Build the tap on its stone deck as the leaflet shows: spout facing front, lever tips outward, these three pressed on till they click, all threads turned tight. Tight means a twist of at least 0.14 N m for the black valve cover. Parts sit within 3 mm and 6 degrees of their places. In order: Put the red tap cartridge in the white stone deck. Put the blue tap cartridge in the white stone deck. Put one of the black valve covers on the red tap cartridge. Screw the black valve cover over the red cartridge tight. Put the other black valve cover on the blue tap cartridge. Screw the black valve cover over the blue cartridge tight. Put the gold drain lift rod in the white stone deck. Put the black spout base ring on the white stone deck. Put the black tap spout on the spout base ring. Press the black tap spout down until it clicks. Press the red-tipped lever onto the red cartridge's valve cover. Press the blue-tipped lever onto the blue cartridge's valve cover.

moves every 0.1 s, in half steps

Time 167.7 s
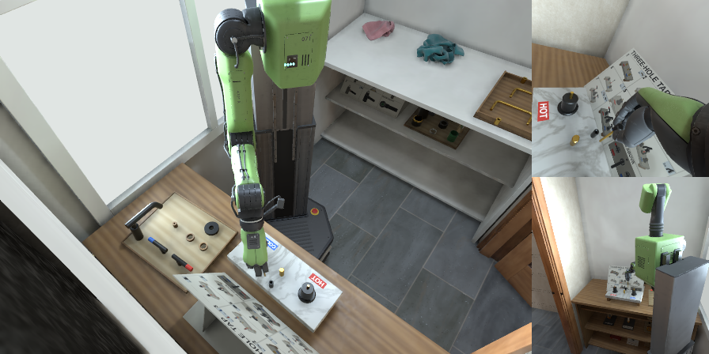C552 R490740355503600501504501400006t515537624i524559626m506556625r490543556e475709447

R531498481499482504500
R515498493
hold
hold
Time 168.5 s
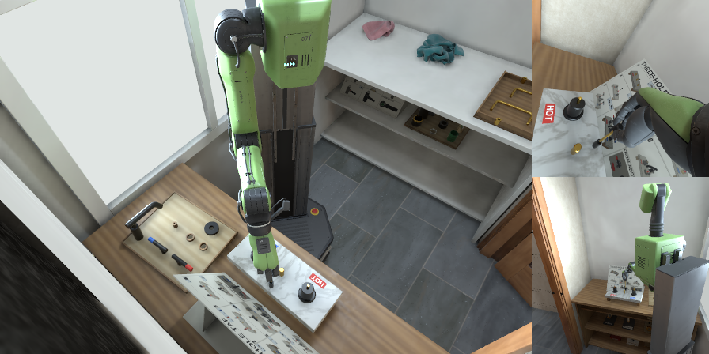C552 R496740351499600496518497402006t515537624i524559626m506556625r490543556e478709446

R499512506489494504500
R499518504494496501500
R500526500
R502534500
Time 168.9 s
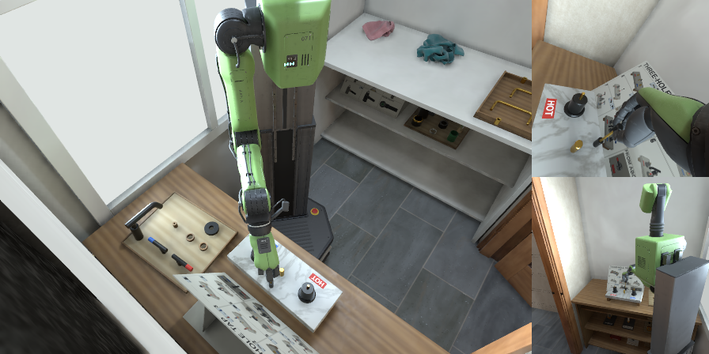C552 R495745352498600492520493402006t515537624i525558625m506556625r490543556e478710450

R500532500500500500500
R500526500
R500514500
hold
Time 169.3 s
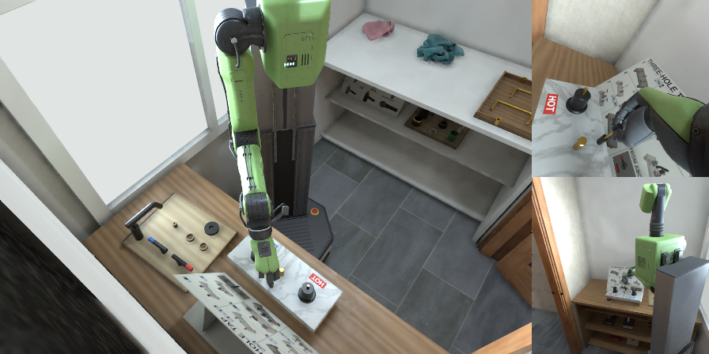C552 R496749352498600492520493402006t515537624i525558625m506556625r490543556e478710450

hold
Rt501506498i498495498m500498499
Rt500501500i500499500m500499500
Rt500499500i500502500m500502500
Rt500498500i500503500m500503500
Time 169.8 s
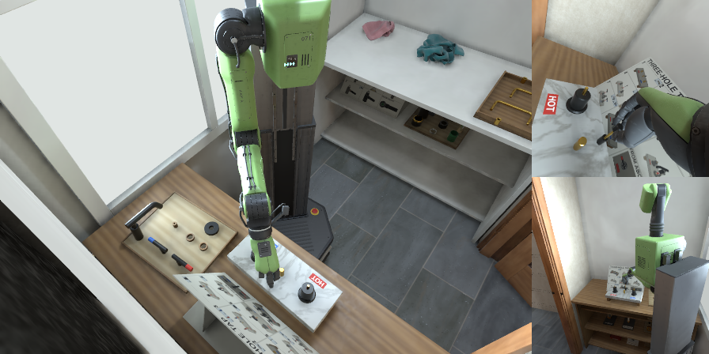C552 R496749352498600492520493402008t515535624i525560626m506557625r490543556e478710450

Rt500497500i500504500m500504500
Rt500492500i500507500m500509500r500499502
Ri499506500r500499505
Rr500499505
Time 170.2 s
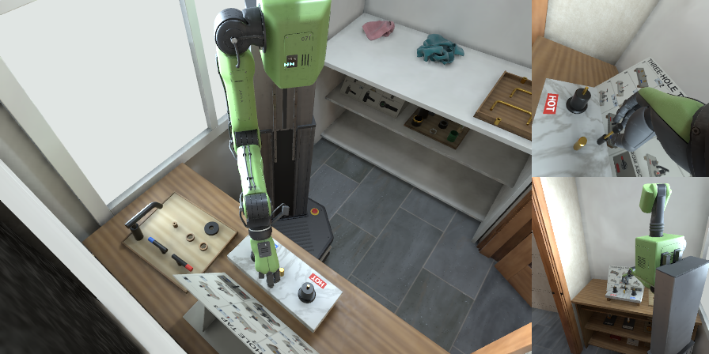C552 R496750352498600492520493402023t515529624i525567626m506566625r490542558e478710450

Ri499501500r500499506
Rt500499500r500499505
R500492500r500499504
R500480500
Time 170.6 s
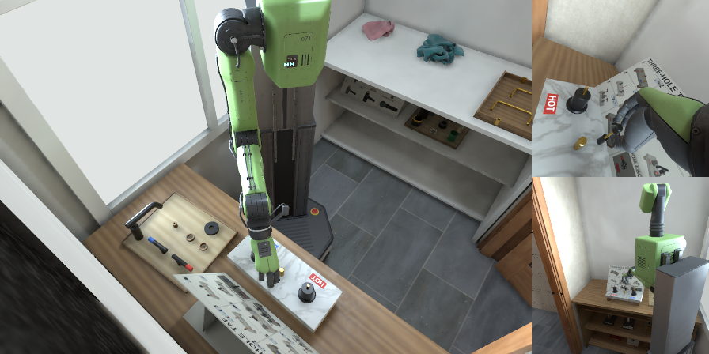C552 R496749352498600492520493402026t515527624i524568626m506567625r490540565e478710450

R497466503t500491500i500508500m500508500
R492456510498500502500t500483500i500516500m500517500
R482452522497498505500t500480500i500519500m500520500
R471454537493498508500
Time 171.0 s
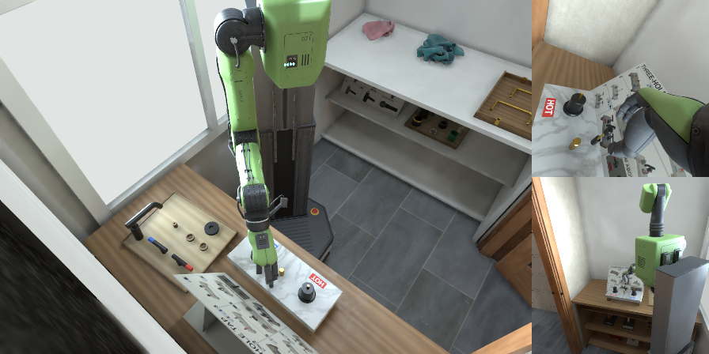C552 R493740354496599491521492403057t515512624i524583626m506583625r490540566e477711452

R459476549486498509500m500506500
R450508562478496513500
R443532569472492514500
R442540572471488516500
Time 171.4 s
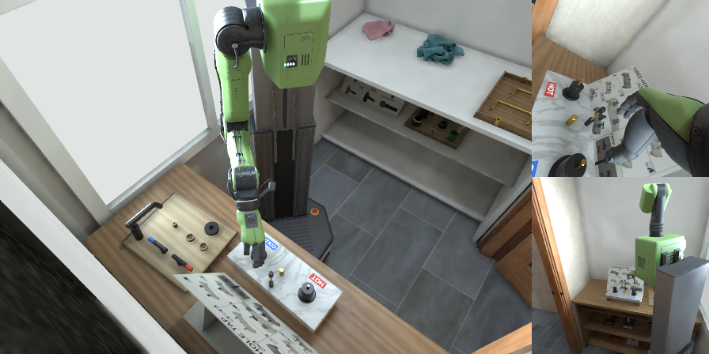C552 R484739364489597478524481405069t515505624i524588626m506589625r490540566e467713471

R440544574473484518500
R438548572477482519500
R438552572484480520500
R438552572490480521500
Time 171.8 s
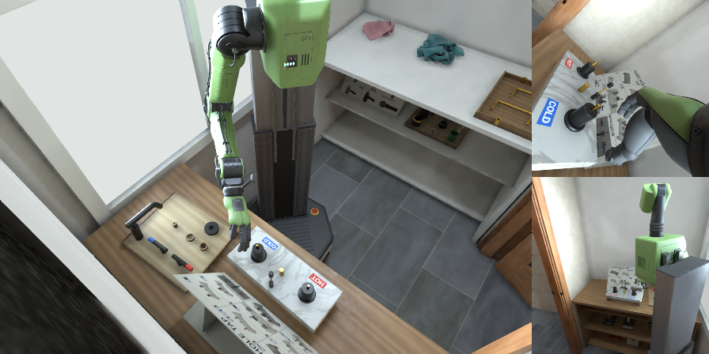C552 R471748380480589458539468414069t515505624i524589626m506589625r490540566e450707493

R437554571498482521500
R439556568507484521500
R438556566512488520500
R440556566516492519500
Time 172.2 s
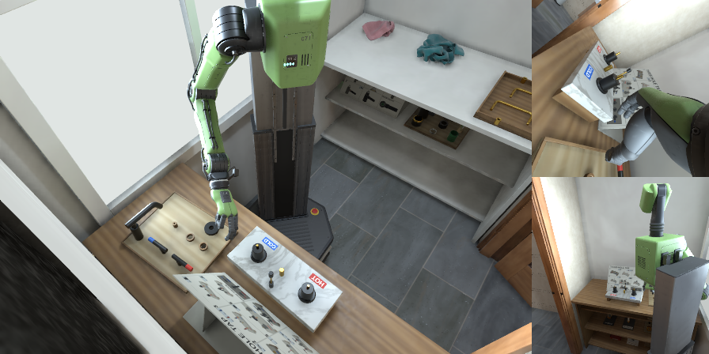C552 R455762398471585456556478420069t515505624i524589626m506589625r490540566e436698503

R444556563518494519500
R447552558520496516500
R457542546517500513500
R472528531510500508500
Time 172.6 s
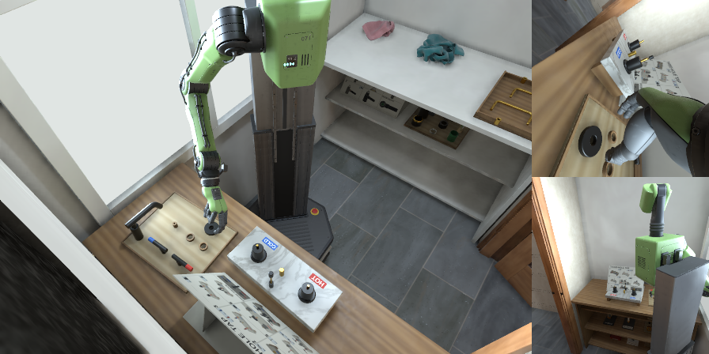C552 R444772410463586466560494420069t515505624i524589626m506589625r490540566e431694506

R485514515505500505500
R495506505
hold
hold
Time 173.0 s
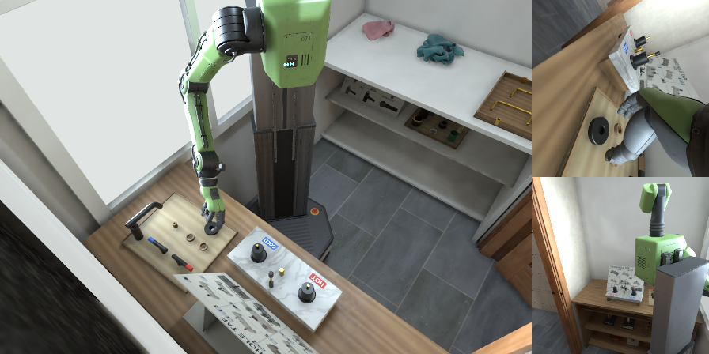C552 R441775413460586469560499420069t515505624i524589626m506589625r490540566e431693506

hold
Ri500501500m500499500
Rt500496500i498505500m499489498
Rt500490500i495511500m498466482
Rt500486499i493514498m499460463
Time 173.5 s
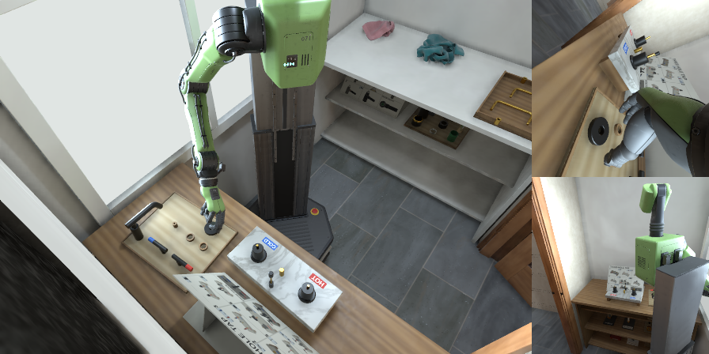C552 R441775413460586469560499420068t515497624i520598626m505562613r490540566e431693506

Rt501488499i494511498m501471459
Rm501489473
Rt500497499
Rm501499494
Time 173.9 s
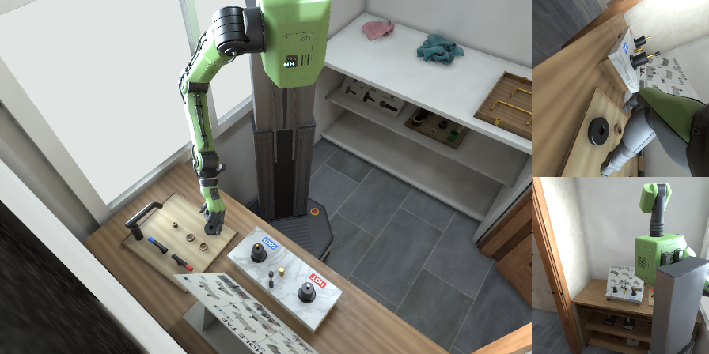C552 R441775413460586469560499420072t515488623i515606624m506543578r490540566e431693506

Rm500500496
hold
Rt500512502i500487502
R500502502i499487503
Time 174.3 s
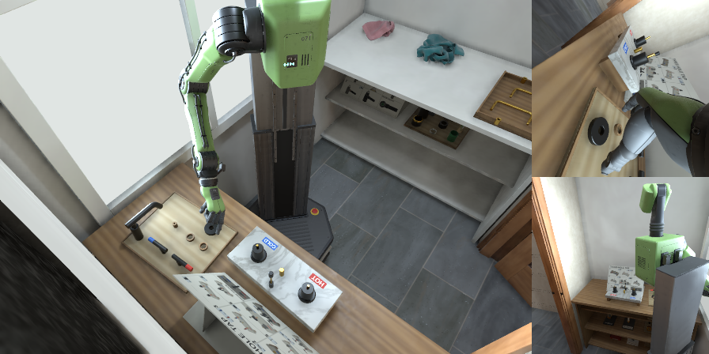C552 R441775413460586469560499420062t515494624i515598625m506543575r490540566e431693506

R500504502t500511502i500490502m500500498
R500506500t500504500i500496500m500500499
R500508500t500503500i500499499
R500508500i500500499m500500501
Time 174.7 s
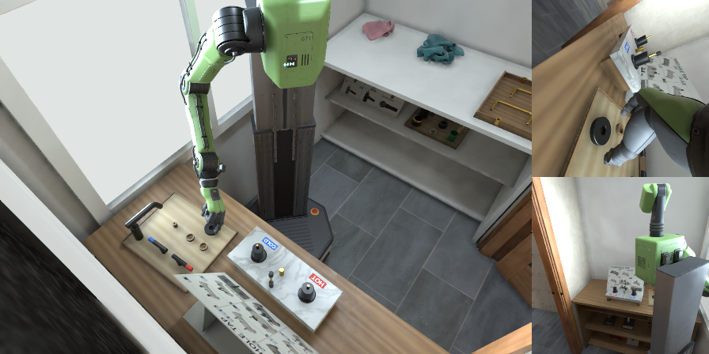C552 R441777413460586469560499420052t515501625i515592626m506543574r490540566e432694506

R502510500500502500500t500503500i500497500
R502510500t500502500i500497500
R500510502t500509500i500491500m500500498r500500499
R500510502t500499500i500501500m501500500r500500501
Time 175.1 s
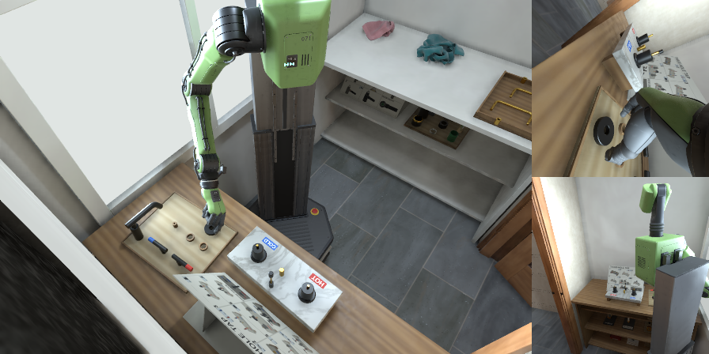C552 R441779413460586469560499420043t515507625i515585626m506544573r490540565e433695505

R502510500502502500500t500506500i500494500m500500499r500500499
R502510500t500498500i500503500m500500501r500500501
R500512500
R500516500500500500500
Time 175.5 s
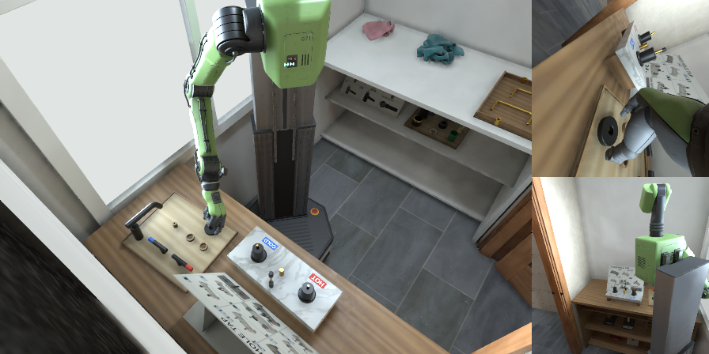C552 R441781413460586470559499419045t515506625i515588626m506543574r490540566e435696505

R500520500
R502522500500502500500
R502520500
hold
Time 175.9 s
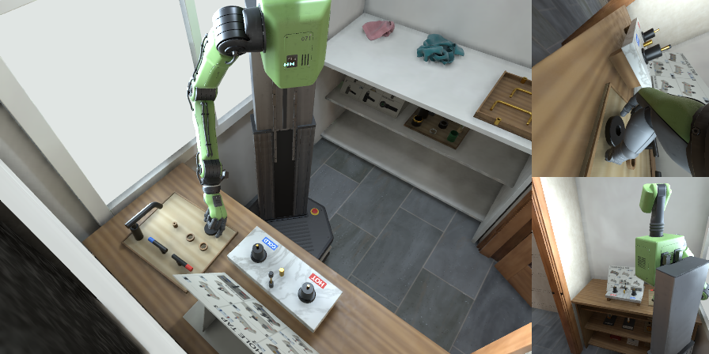C552 R441786413459586471558499418046t515505625i515589626m506543574r490540566e438699503

hold
hold
Rt500503500i500496500
hold
Ri500496500
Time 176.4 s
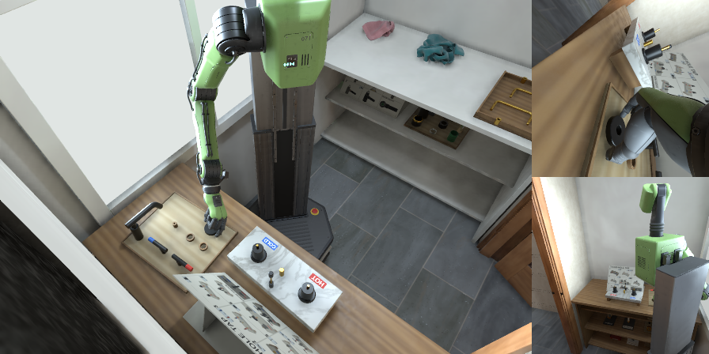C552 R441786413459586471558500418043t514507625i515585626m506543574r490540566e438699503

Rt501503500i500496500
Ri500496500
Ri500496500
Rt501503500i500496500
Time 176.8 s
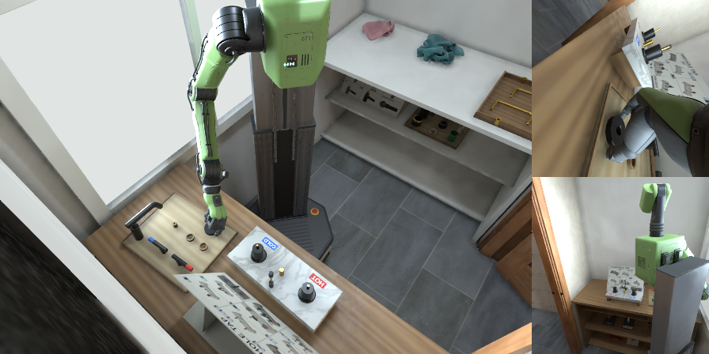C552 R441786413459586471558500418039t515508625i515581626m506543574r490540566e438699503

Rt500503500i500495500
Rt500503500i500495500
Rt500504500i500494500
Ri500495499
Rt501510499i501489498m500500497r500500497
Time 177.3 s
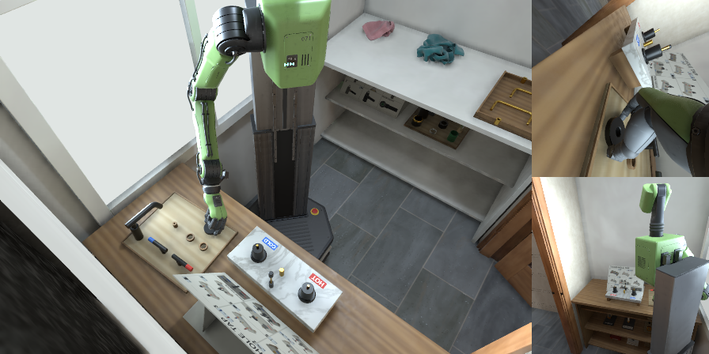C552 R441786413459586471558500418035t514510625i515576626m506543574r490540566e438699503

Rt502517498i502483497
Rt502518498i502484497m500500497r500500497
R500496500t502520497i502482496m500500497r500500497
R502486500m500500497r500500497
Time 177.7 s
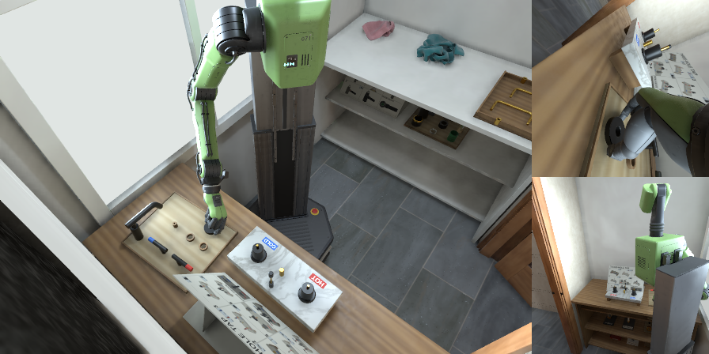C552 R441785413459587471558500418033t515512624i515576625m506544570r490540562e438699503

R505468495500496502500t501519498m500500497r500500497
R512448487499492506500m500500497r500501497
R525434474497490507500
R542430458493490506500m500500497r500501497
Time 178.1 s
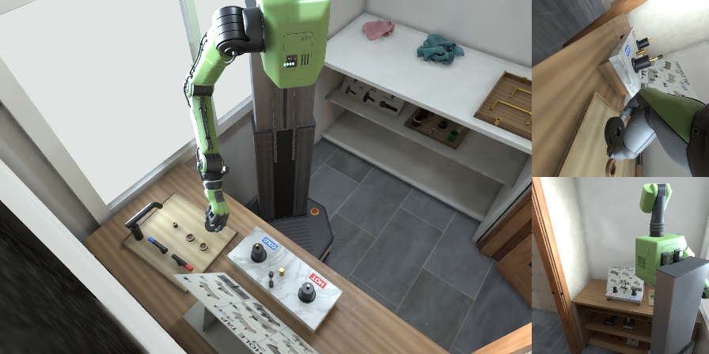C552 R445773409458584467562501422033t515512624i515575625m506544566r490541558e435696505

R554432446489490504500
R562440438484494499500
R566446433483496497500t500519498m500501498r500501499
R567450433485498497500
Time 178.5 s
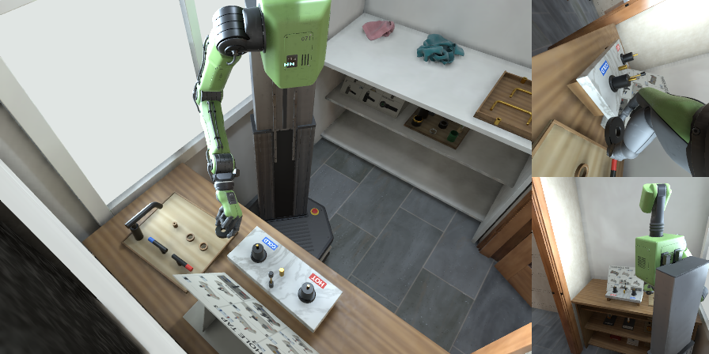C552 R459760394459580456566492425034t515511625i515575625m506544563r490542556e443702502

R567452433489500496500
R569454430497502495500
R571456428503502495500
R570458426510500498500
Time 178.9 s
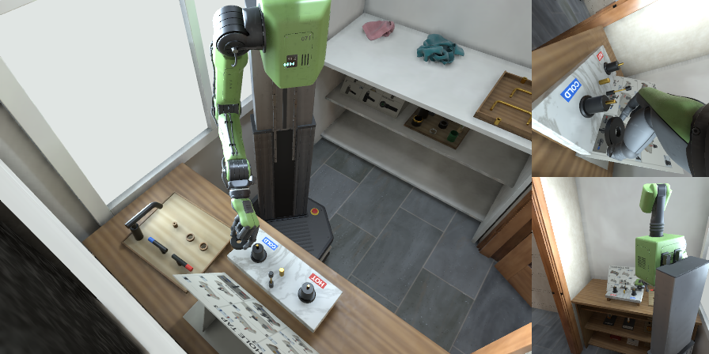C552 R474750378461581455564489424034t515511625i515575625m506545563r490543556e459710490

R569462428516498499500
R566466433518496498500
R557470443516494499500
R539478461510494500500
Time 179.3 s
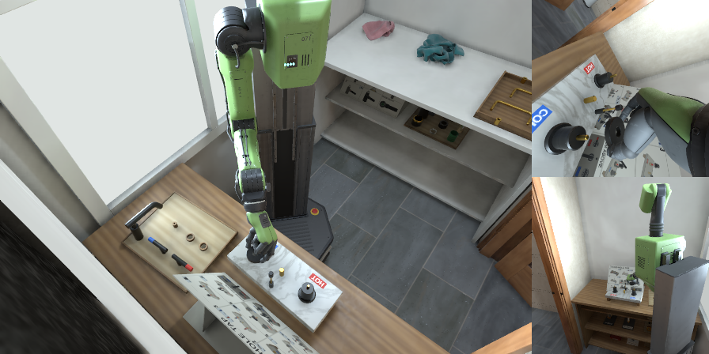C552 R487743365463586464567498426034t515512625i515575625m506545563r490543556e474713471

R522486479506496499500
R510494492502498500500
hold
hold
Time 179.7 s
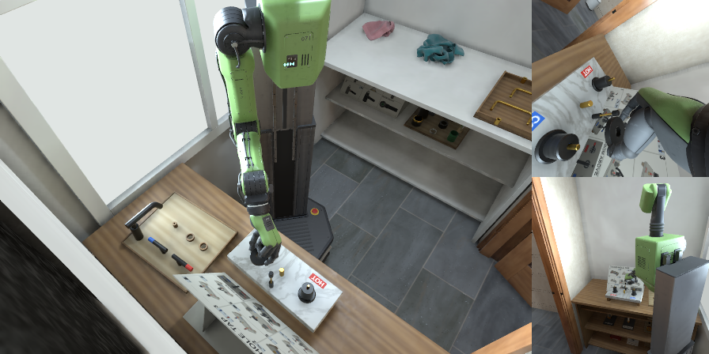C552 R489742363463586465568499427034t515511625i515575625m506545563r490543556e477713466

B500500504
B500500516
B500500532
R502500500 B500500542
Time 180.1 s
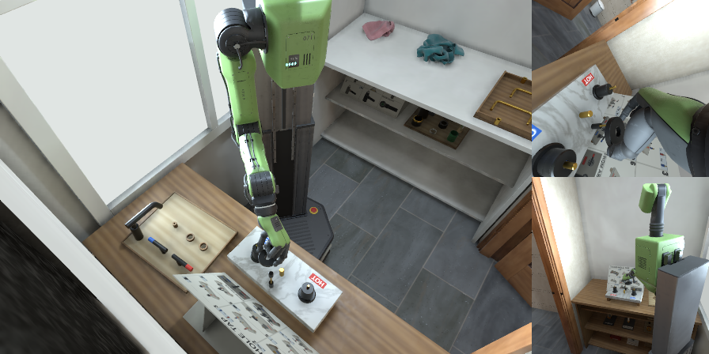C552 R497742362466586463573499431034t515511625i515575625m506545563r490543556e478713464

B500500538
B500500523
hold
R496500502
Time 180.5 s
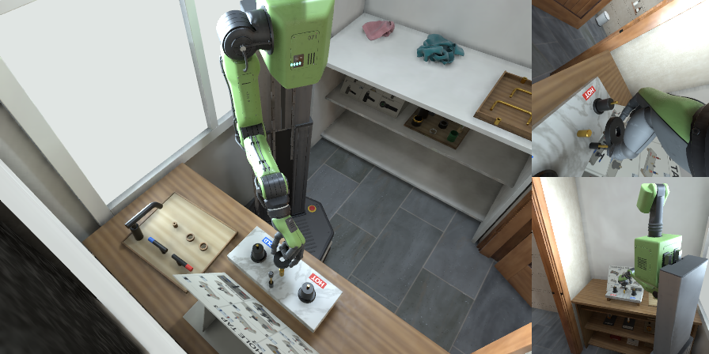C552 R506742361468586461577499436034t515511625i515575625m506545563r490543556e481713462

hold
hold
hold
R502502500
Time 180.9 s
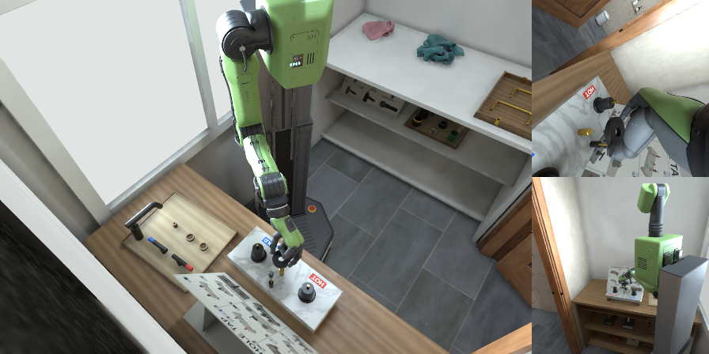C552 R505742361468586461577499436034t515511625i515575625m506545563r490543556e481713462

R500512500
R500528500
R502548498500498502500
R504562498
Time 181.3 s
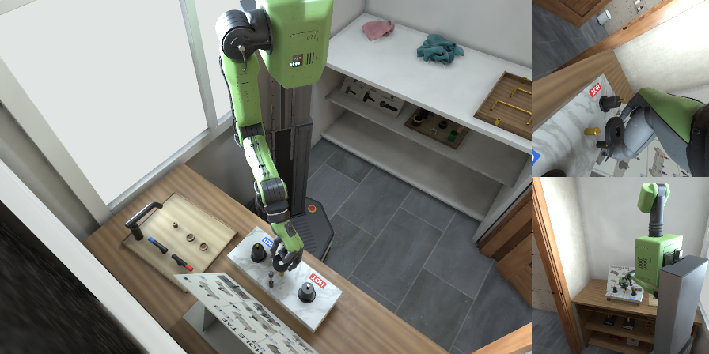C552 R505749361468586461577500436034t515511625i515575625m506545563r490543556e481713462

R504554498
R502536498
R500516500
hold
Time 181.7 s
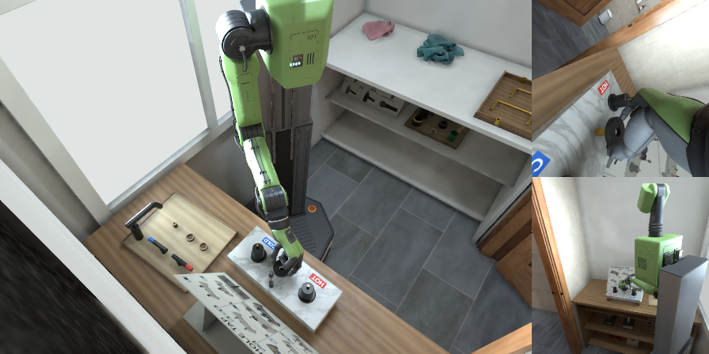C552 R505757360468586461577500436034t515511625i515575625m506545563r490543556e481713462

hold
hold
R502506500
R502514500
R502520500
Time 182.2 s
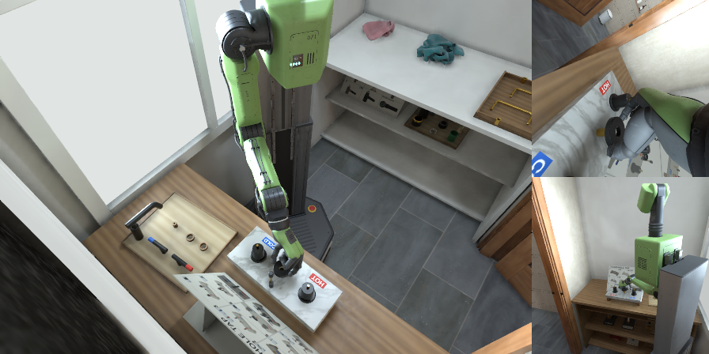C552 R506759360468586461577500436034t515511625i515575625m506545563r490543556e481713462

R500522500
R500528500
R500534500
R500532500
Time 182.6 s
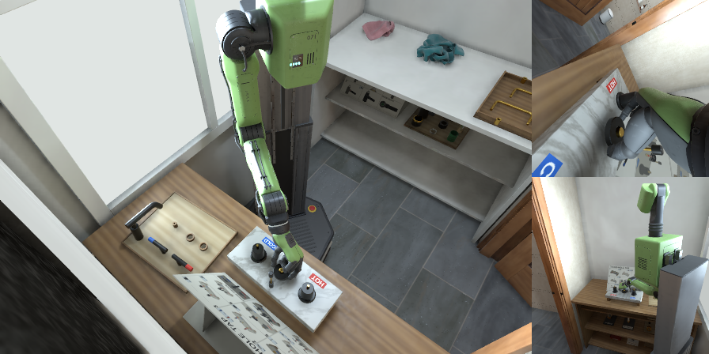C552 R506765360468586461577500436034t515511625i515575625m506545563r490543556e481713462

R500524500
R500512500
hold
hold
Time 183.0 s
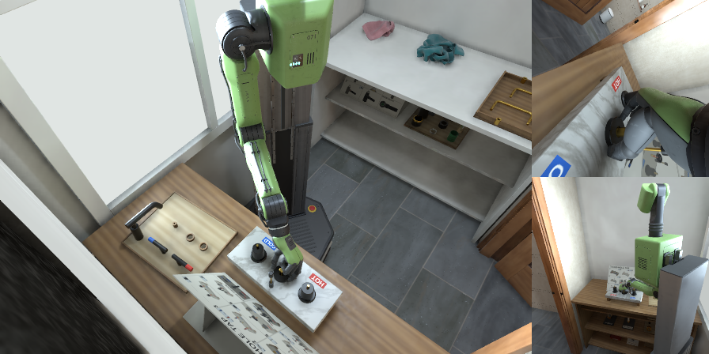C552 R506768360468586461577500436034t514511625i515575625m506545563r490543556e481713461

Rt501510499i501491499
Rt501500500i501500500
Rt500499500i500502500
Rt500498500i500503500
Rt500497500i500504500
Rt500494500i500509500m500499503r500499502
Rt501495500i500511500m500500506r500499505
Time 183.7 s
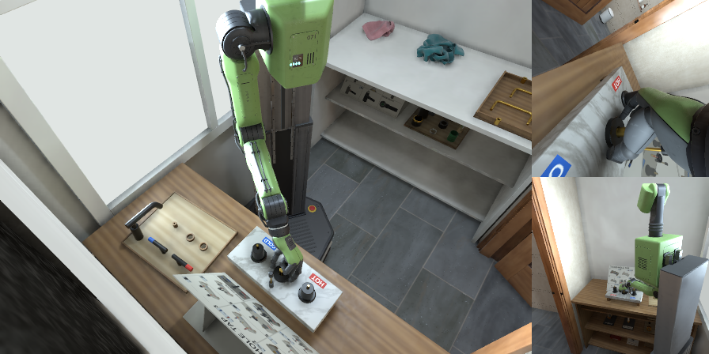C552 R506768360468586461577500436041t514506625i515580625m506544564r490542556e481713461

Rt501498500i501510500m500500506r500498506
Ri501506500m500500506r500499506
Rt501503500i500501500m500499506r500499506
Rt501506500i500493500r500500503
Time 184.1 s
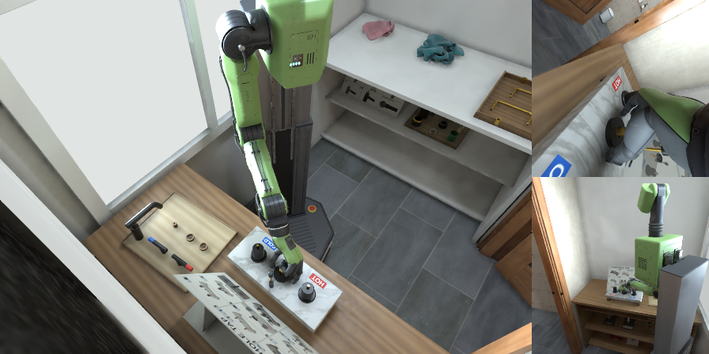C552 R506768360468586461577500436047t514504624i515589625m506544572r490540564e481713462

Rt502513500i501485500m500500499r500500499
Rt502518499i502480499m500500497r500500497
Ri501486499m500500497r500500497
R502496500t501509499i500493499m500500497r500500497
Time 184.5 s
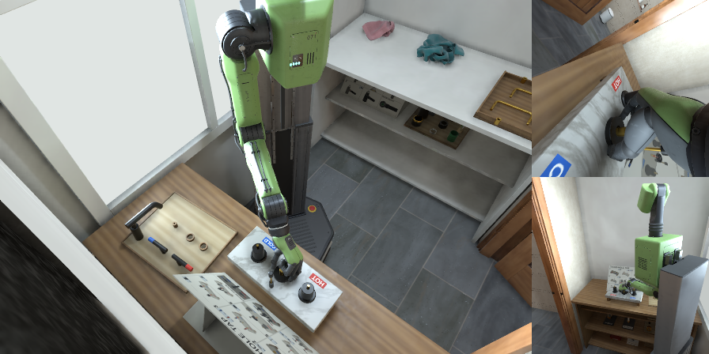C552 R505768360468586461577500436034t515512624i515577625m506543571r490540563e481713462

R502484500t501500500i500501500m500500497r500500497
R502462498t500504500i500497500r500501498
R500438498t500512499i501491499
R500420500t501518498i502485498m500501498r500501499
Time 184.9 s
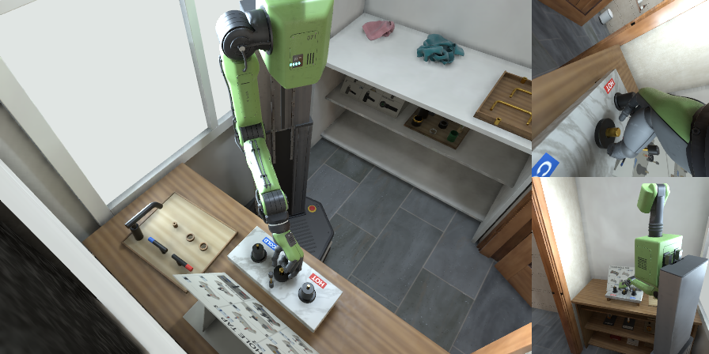C552 R506760360468586461577500436028t515516624i515574625m506543568r490541560e481713462

R500406500498500500500t499500500i500504500m500500506r500499506
R500402500t500494501i499509501m500500506r500499506
R500412500t499492501m500500506
R500448500500500500500r500500502
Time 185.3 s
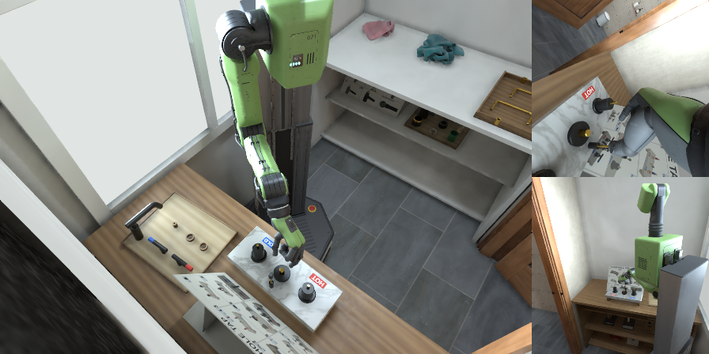C552 R506742360468586460577499437027t515518624i515576625m506543573r490540565e482713461

Rt500499500
hold
R500500500
Rt500498500i500503501m500500502
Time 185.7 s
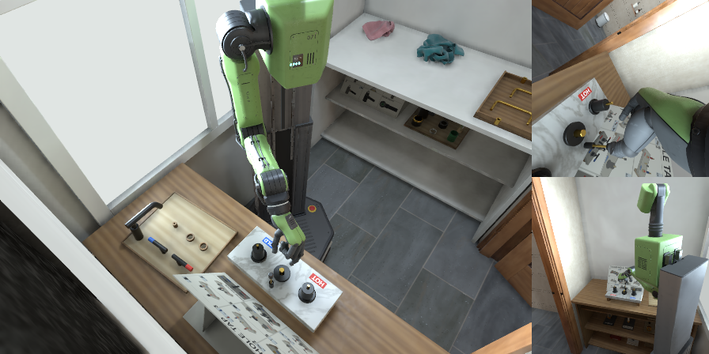C552 R506738361468586460577499437030t515516624i515577625m506544574r490540566e482713461

Rt500491502i502511502m499503518
Rt500481501i504521501m499522541
Rt500479499i506520499m500544544
Rt500482497i505515497m500552529
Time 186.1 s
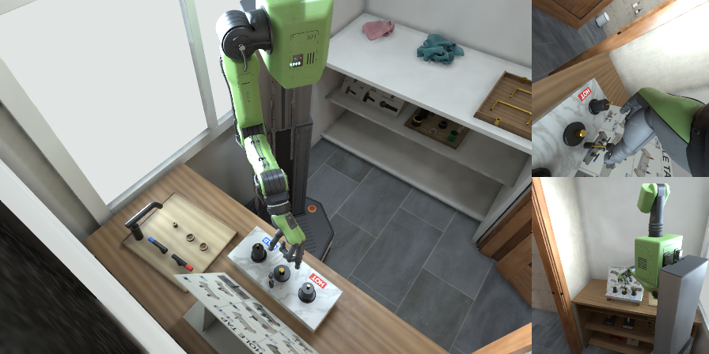C552 R506738361468586460577499437069t515498626i519598626m505565616r490540566e482713461

Ri504508498m501538510
Rm501521501
Rm501509499
hold
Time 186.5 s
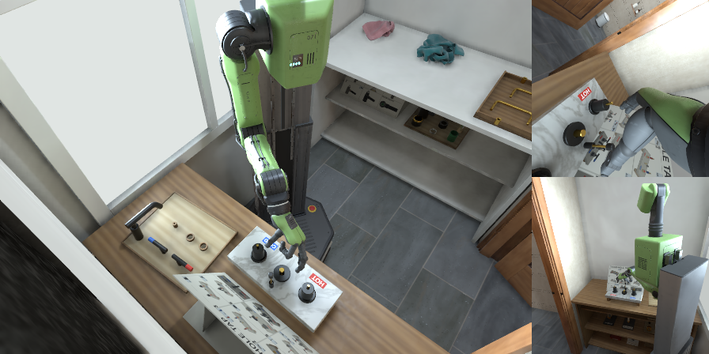C552 R506738361468586460577499437096t515488623i523605625m506605626r490540566e482713461

Rt500502501i501497501m500499500
R500490500t500510502i501489501m500490500
R500480502t500511501i500489500m500489499
R500474502t500512500i500491499m500489499
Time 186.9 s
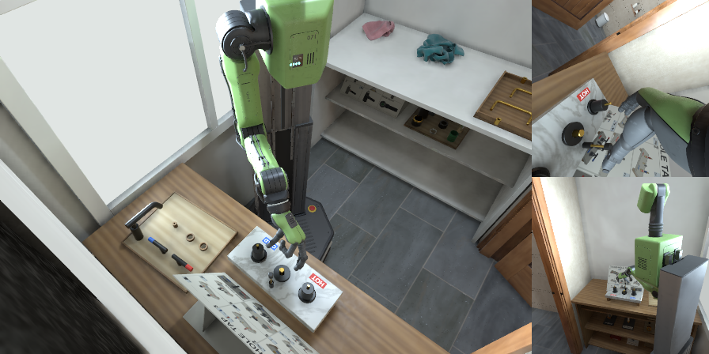C552 R506736361468586460577499437089t515493624i524596626m506599626r490540566e482713460

R500472500i500491499m500488500
R500482500i500488500m500487500
Rt500505498i500488500m500488500
Rt500511500i500495500m500495500
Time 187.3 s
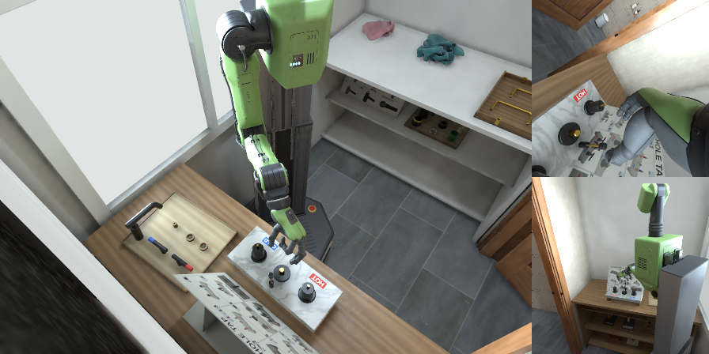C552 R506732361468586460577499437062t515505624i524581625m506582625r490540566e482713459

Rt500507500i500499500
Rt500505500i500497500m500497500r500500499
Rt500501500i500498500m500498500r499500500 B500500498
Rt500503500r499500500 B500500493
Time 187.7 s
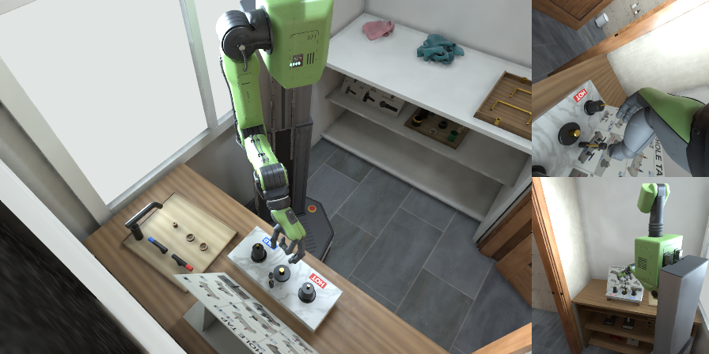C552 R506732361468586460577499437050t515513624i524577625m506578625r490540566e482713459

Rt501510499i500496499m500496499r500500498 B500500484
Rt500501500i500499500m500499500r501500500 B500500474
R498498500t500500501i500501500 B500500465
Rt500498501 B500500457
